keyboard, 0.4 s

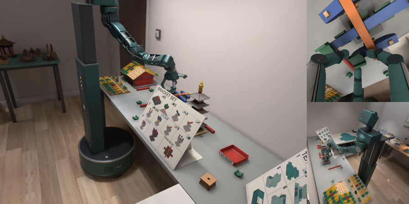R 145 559 1287, -1 100 6, -64 4 -76, 44, tips 0 -31 152, 26 15 152, -27 15 152. Base. Camera 729, 2 45 89, 100 -5 0

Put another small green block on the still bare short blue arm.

> a1 r29 w2
